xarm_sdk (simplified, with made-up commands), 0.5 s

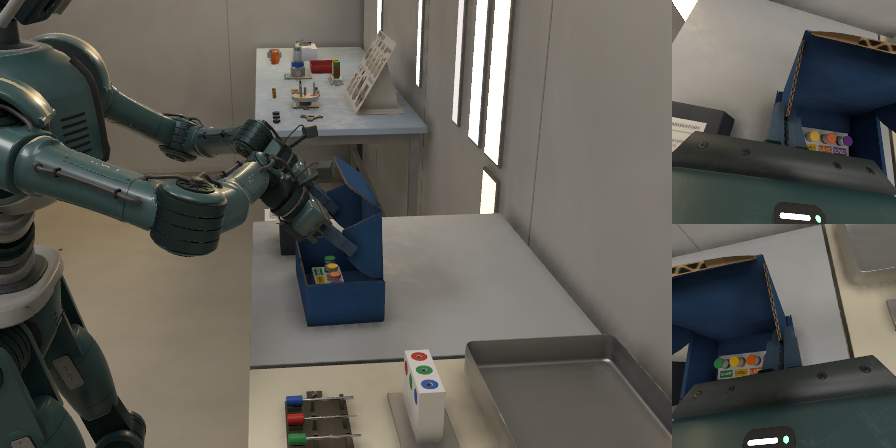R 566 -61 999, 73 6 -68, 9 -100 1, 3. L 560 149 999, 73 0 -68, -1 -100 -1, 3. Base. Camera 411 -1268 1521, 10 92 -37, 99 -11 0
right.set_servo_cartesian([566.1, -60.6, 999.4, 179.4, -47.2, 5.7])
right.set_gripper_position(20)
left.set_servo_cartesian([560.1, 148.9, 999.1, -179.4, -46.8, -1.2])
left.set_gripper_position(20)
base.move(0.0, 0.0, 0.0)

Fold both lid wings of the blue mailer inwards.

right.set_servo_cartesian([557.6, -51.8, 989.6, 181.1, -54.2, -4.0])
right.set_gripper_position(36)
left.set_servo_cartesian([552.2, 138.2, 988.7, -180.1, -54.2, 8.1])
left.set_gripper_position(35)
base.move(0.2, 0.0, 0.0)
